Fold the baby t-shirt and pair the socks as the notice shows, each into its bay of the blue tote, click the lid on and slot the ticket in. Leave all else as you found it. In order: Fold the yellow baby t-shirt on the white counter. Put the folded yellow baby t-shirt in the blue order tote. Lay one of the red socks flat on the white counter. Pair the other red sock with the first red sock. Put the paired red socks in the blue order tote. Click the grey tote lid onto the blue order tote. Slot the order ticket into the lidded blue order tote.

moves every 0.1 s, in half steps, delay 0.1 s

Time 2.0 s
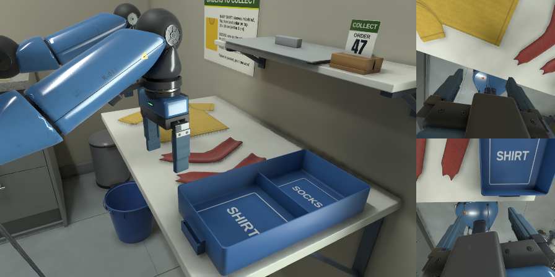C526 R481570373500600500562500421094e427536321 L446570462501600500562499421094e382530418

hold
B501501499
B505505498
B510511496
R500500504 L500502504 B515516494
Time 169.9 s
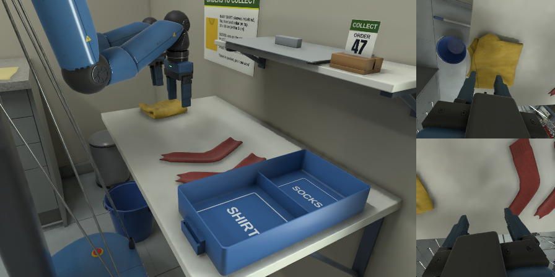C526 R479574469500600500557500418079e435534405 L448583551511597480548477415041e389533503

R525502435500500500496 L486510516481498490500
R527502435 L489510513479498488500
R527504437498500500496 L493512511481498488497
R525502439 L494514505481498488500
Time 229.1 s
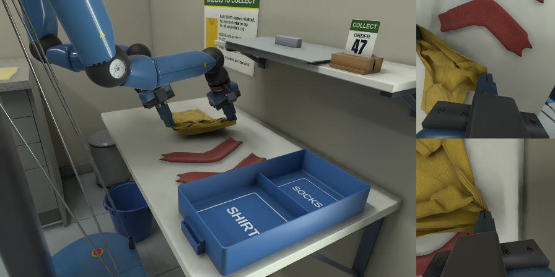C526 R523592480533591526580458544002e446532411 L471592465537592492422527444002e372535489

R512498501504500496500 L494500499
R510498503502500496500 L494500499500500502500
hold
hold
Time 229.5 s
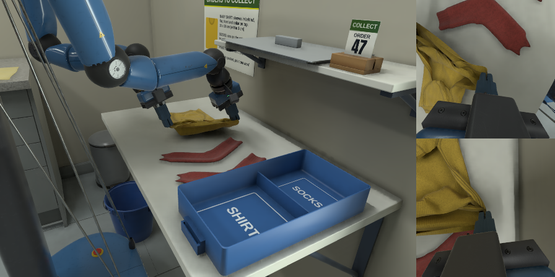C526 R526592480536589528578455543002e446532410 L470592465537593492422526444002e371535490

hold
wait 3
L498502500
L500512502500500502500
L502524504501500506500
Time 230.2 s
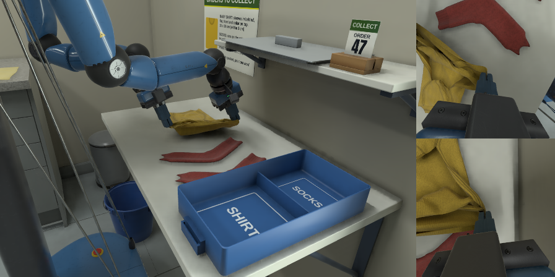C526 R526592481536589528578455543002e446532411 L470592465536593492422526444002e371535490

L504528504501500508500
R502500500 L502528504501500508500
L502524504503500508500
L502522504503500508500
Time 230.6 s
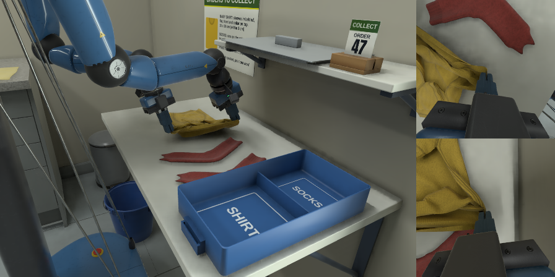C526 R526592481536589528578455543002e446532411 L471598466532595493421522444002e374536489

L502518504501500506500
L500514504501500506500
L500510502501500508500
L500504500501498508514
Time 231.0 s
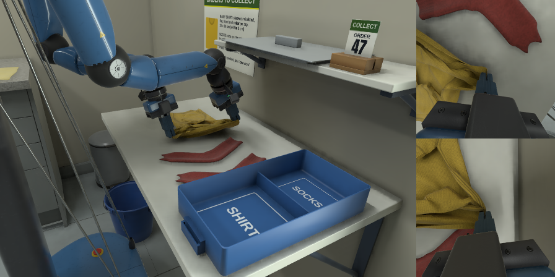C526 R526592481536589528578455543002e446532411 L471602467527596494419519444002e378536488

L500502500500498504506
hold
hold
L498498500500502500504
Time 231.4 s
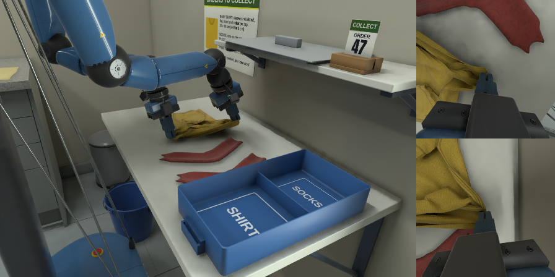C526 R526592481536589528578455543002e446532411 L471603467524597495419517443009e380536487

L500498500
L500498500500500500514
hold
hold
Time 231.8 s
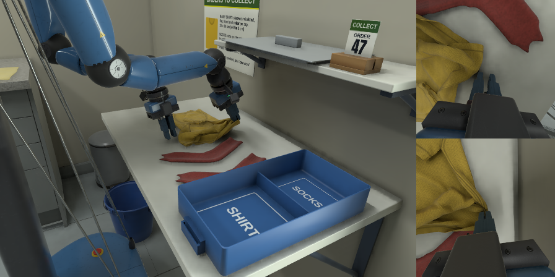C526 R526592481536589528578455543002e446532411 L471603467524597494419517444020e380536487

hold
L500498500500500500507
L500492502502502502500
L500482504502504504508
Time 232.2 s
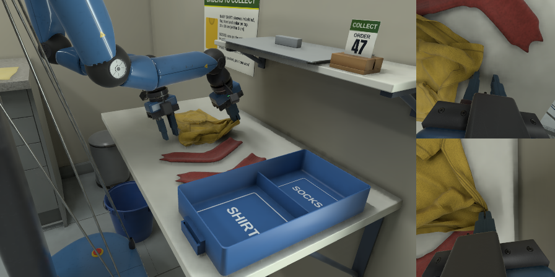C526 R526592481536589528578455543002e446532411 L471603467524597495419517444027e380536488

L499474506500504504500
L497466510500504504507
L496462517503504506500
L496464519503504506508
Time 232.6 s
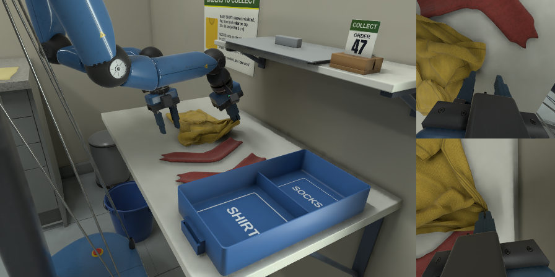C526 R526592481536589528578455543002e446532411 L471596469521598495417515447042e380535487

L498472518502504504500
L498482520502504504505
L499490528503504506500
L500496536501504508505
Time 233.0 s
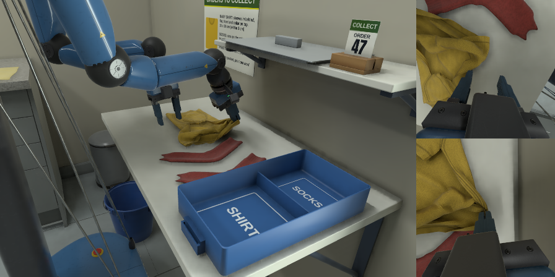C526 R526592481536589528578455543002e446532411 L470591474517598496414513450055e381535488

L504500550501504506500
L507500562503504506504
L508500572503504508500
L511500577503506508505
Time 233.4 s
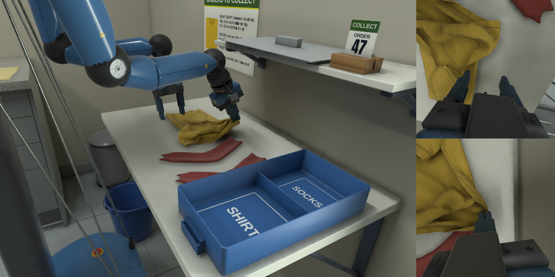C526 R526592481536589528578455543002e446532411 L471591485512599497412509453064e384535488

L513502581503506506500
L516502583503504506505
L515500581503504506500
L513500577503504506505
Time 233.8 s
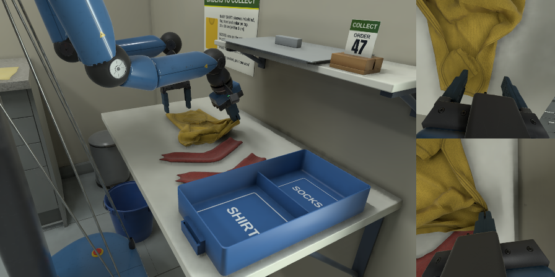C526 R526592481536589528578455543002e446532411 L475591503507600498410505456074e391534490

L510502569503504508500
L511502561503504508505
L509502547503504506500
L506502534503504506500
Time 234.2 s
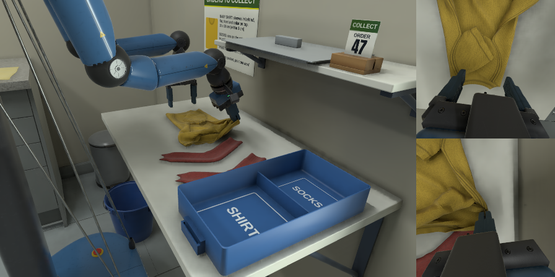C526 R526592481536589528578455543002e446532411 L477592518502600499409501459084e399532495

L503504522
L502506514
L501510510
L501512508
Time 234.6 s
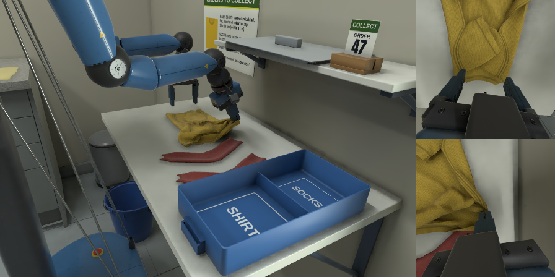C526 R526592481536589528578455543002e446532411 L478593522500600500408500461084e402531497

L501518508
L503520508
L501524506
L500524504
